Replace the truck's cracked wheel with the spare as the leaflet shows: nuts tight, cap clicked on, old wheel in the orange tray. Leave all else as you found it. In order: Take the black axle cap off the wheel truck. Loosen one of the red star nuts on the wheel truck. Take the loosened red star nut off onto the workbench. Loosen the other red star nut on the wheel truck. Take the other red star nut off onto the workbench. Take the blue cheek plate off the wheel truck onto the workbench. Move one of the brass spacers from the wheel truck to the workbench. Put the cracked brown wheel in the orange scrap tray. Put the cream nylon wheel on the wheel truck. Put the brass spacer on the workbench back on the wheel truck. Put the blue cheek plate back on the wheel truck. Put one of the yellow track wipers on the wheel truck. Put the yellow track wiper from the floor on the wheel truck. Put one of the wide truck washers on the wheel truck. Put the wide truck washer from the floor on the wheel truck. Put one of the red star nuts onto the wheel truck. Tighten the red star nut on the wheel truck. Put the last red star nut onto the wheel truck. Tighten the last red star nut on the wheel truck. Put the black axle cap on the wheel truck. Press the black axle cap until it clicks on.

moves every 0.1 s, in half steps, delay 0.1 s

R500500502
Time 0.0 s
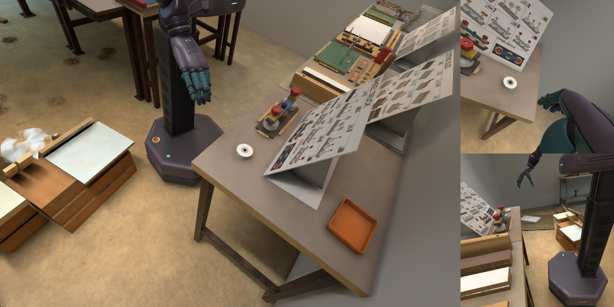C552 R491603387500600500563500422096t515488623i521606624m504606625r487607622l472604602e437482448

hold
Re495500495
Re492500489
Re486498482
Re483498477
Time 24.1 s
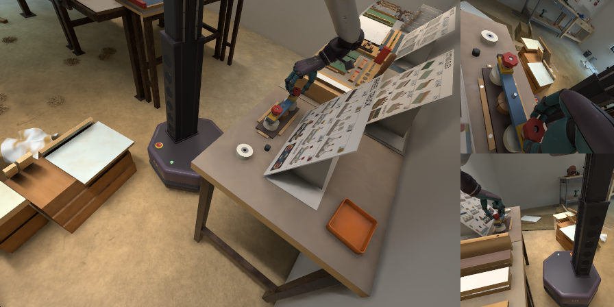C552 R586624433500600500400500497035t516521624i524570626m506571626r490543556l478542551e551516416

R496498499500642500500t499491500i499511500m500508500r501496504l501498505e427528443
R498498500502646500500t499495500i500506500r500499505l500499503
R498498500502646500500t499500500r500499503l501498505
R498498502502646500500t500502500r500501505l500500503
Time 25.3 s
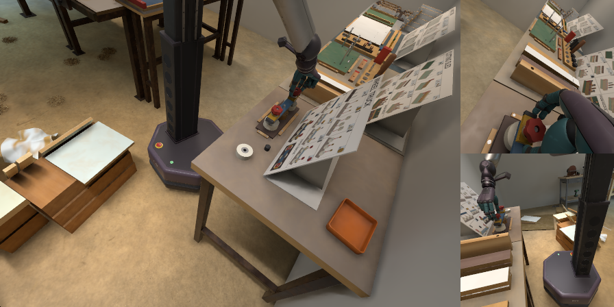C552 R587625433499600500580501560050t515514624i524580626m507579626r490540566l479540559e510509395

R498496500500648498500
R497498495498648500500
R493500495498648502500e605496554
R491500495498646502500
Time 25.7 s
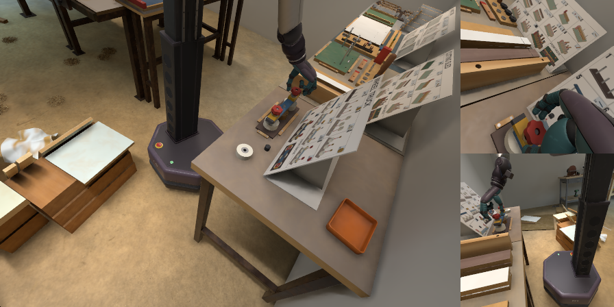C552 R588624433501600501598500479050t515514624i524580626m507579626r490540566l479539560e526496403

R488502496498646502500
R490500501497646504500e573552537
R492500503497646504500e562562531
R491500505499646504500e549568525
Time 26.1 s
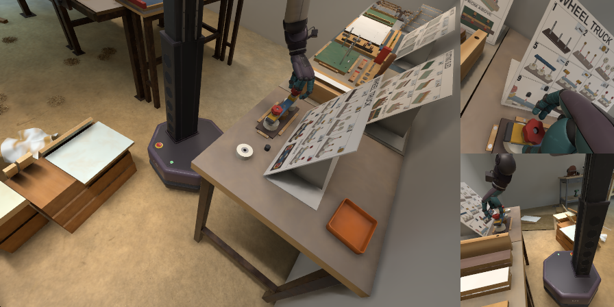C552 R587624432501600501548500412050t515514624i524580626m507579626r490540566l479539560e540501409

R493500505500646502500e538572520
R493500505500646502500
R495500505500646502500
R495500503500646502500
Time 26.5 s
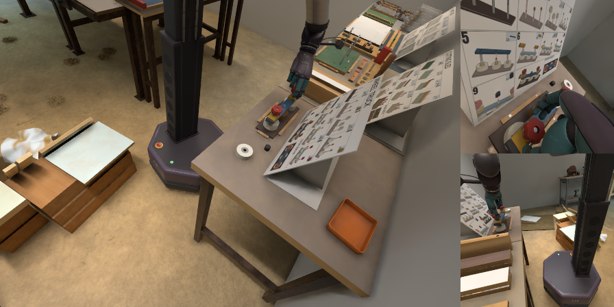C552 R587624432501600500466500406050t515514624i524580626m507579626r490540566l479539560e547513412

R495500503502646502500
R495500503502646500500
R496498501502646500500e471560480
R498498502500644500500
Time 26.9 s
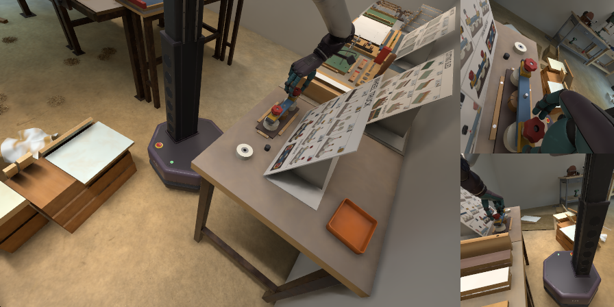C552 R586625433501600500406500465050t515514624i524580626m507579626r490540566l479539560e547523412

R496498499502644500500
R498500500502644500500
R496500499502644500500
R498498500500644500500
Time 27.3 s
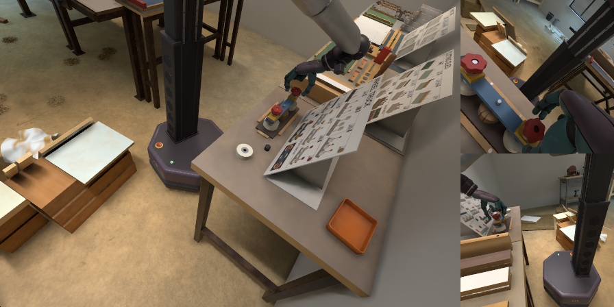C552 R586625433500600500412500547050t515514624i524580626m507579626r490540566l479539560e539531407

R498498500500644500500
R498498500500646498500e368516448
R496498501500646498500
R496498501501646496500
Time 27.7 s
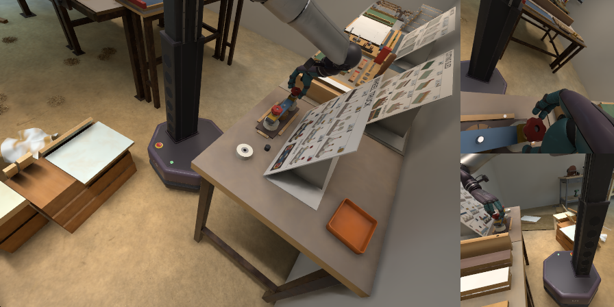C552 R586625432499600499478501598050t515514624i524580626m507579626r490540566l479539560e521534399

R498498502501642496500
R498498502501632496500
R498498502501620496500
R497496504501600496500
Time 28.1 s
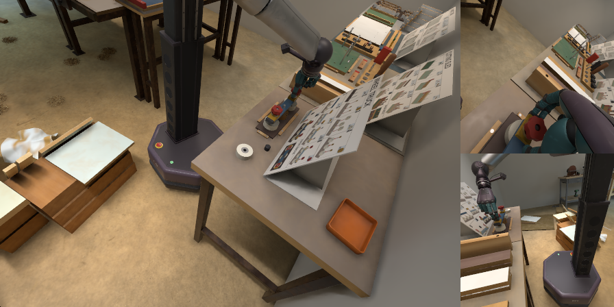C552 R586625432499600499556502583050t515514624i524580626m507579626r490540566l479539560e501531393

R497496504503562496500
hold
R497498504500508498500
hold
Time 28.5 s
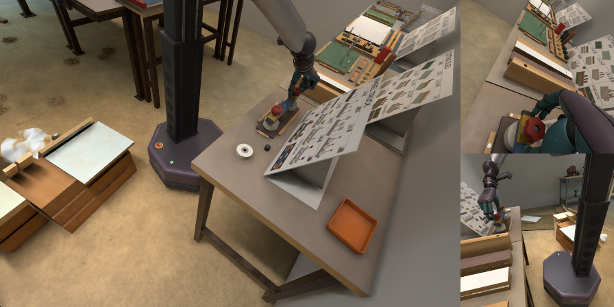C552 R586625432500600500582500558050t515514624i524580626m507579626r490540566l479539560e499519392

hold
hold
R500498500t500504500i500496500m500496500
R502496500t500512500i500487500m500487500
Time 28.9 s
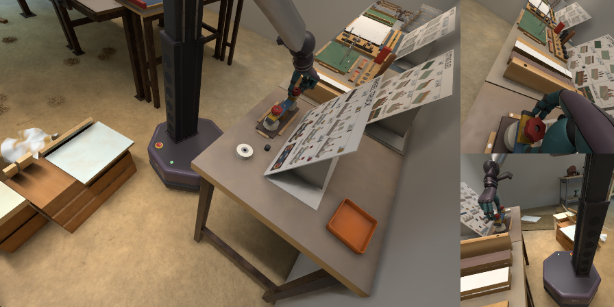C552 R586625433500600500582500557050t515514624i524580626m507579626r490540566l479539560e500518392

Rt500512500
Rt500511500
Rt500501499i500497499m500498499
Rt501509497i499494498m499494497r500500499l500500499
Rt501518495i499490497m499490496r500500497l500500497
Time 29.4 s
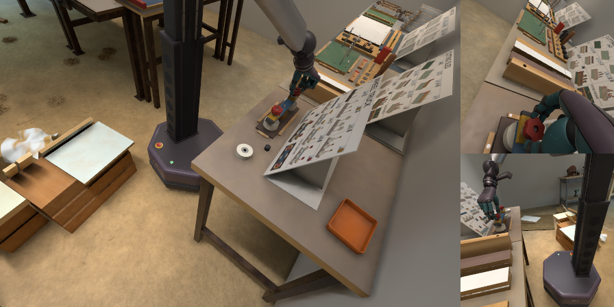C552 R587624432500600500582500558033t515522625i524570626m507570626r490540566l479539560e500518392

R498498500500494500500t502524494i498488497m499488496
R498498500500462500500t502523494r500500497l501500497
R498498500500426500500i498488497m500488496r500500497l501501497
R498498500500392500500t501523494i499487497r500500497
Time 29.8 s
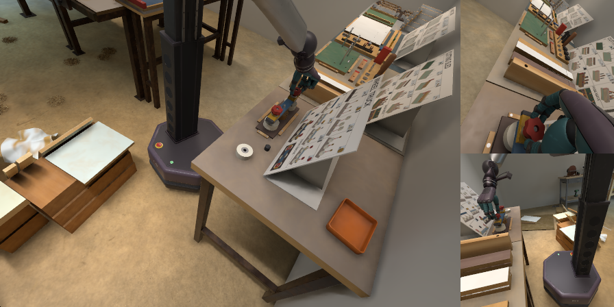C552 R587625432500600499578501562031t516523624i524569626m506569625r490540563l479539557e499521392

R498498500500372500500r500500497l500500498
R498498502502360500500t500522494r500500497l500500498
R498498502502356500500
R498498502502354502500
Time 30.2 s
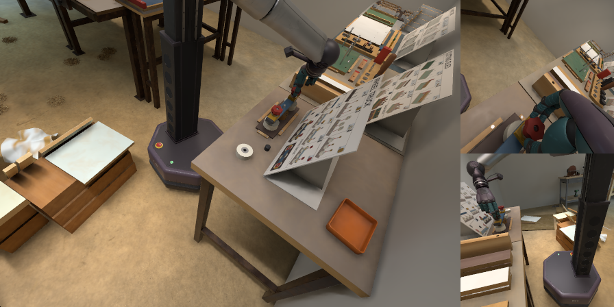C552 R587624432500600499521501598031t516524624i525569626m506569626r491540559l479539554e506534395

R498498502500354502500r499501498l500501499
R500498500500352502500
R498498500500352502500
R498498500498352502500r500502499l500501499
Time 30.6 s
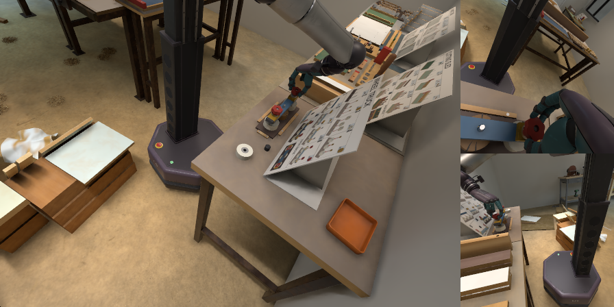C552 R587624432501600500440500580030t515523624i525569626m506569626r490540557l479541552e528534401

R498496500498354500500
R498496500498354500500
R500498500498354502500e553460536
R500498500498354502500
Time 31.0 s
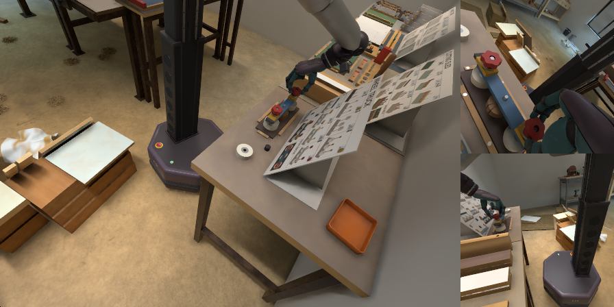C552 R587624432501600501400501507031t515523624i525568626m506569626r490542556l478541551e542528409

R500498500498354500500
R500498500500354500500
R498498500500354500500e500438500
R498498502500354500500
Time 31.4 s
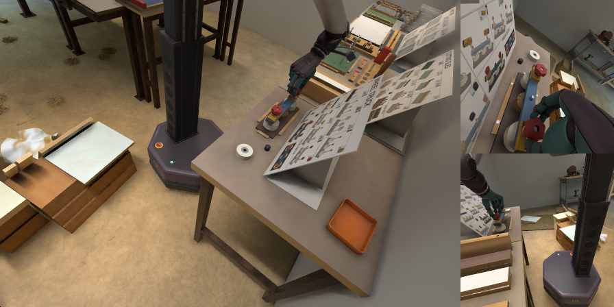C552 R587624432500600500430500429030t514523624i525568626m506570626r490542556l478541551e548520413

R498498502498354500500
R498496502498356500500e475432488
R498496502500356500500
R498496502500356500500e445436472
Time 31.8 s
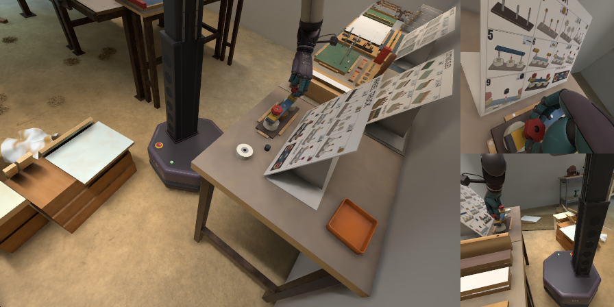C552 R587624432500600500509500400031t514523624i524568626m506569626r490542556l478541551e546508412

R498498502500354498500
R498498502500354498500
R498496502502354498500t504524493i498489497m500489496r500501499e413464459
R498496502502356498500
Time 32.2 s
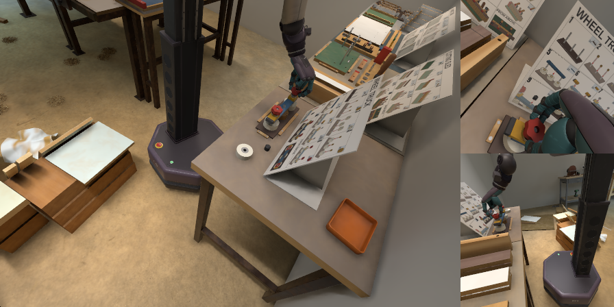C552 R587624432500600500581500441031t514522624i524567626m506569625r490542556l478541551e536498408

R498496502500356498500
R497498504500354498500
R496498501500354500500e385588443
R496498497500354500500
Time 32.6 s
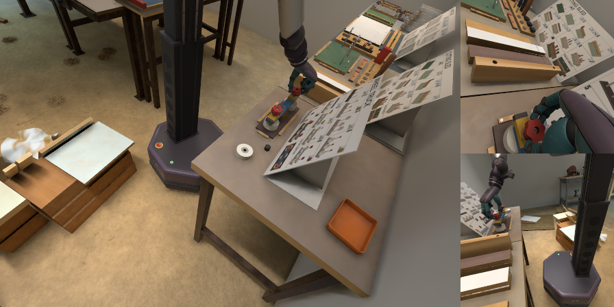C552 R587624433500600500597500523031t514521624i524566625m506568625r490543556l478542551e519499399

R496498497500356500500
R496498497502356498500
R498498498502356500500
R498498500502356500500
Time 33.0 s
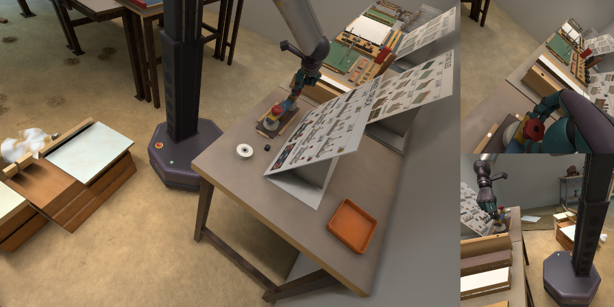C552 R587624433500600499546501589031t515522624i524568626m506568625r490543556l478542551e511516394

R498498500502356502500
R498498500500356502500
R500498500500354502500
R500498500500354502500
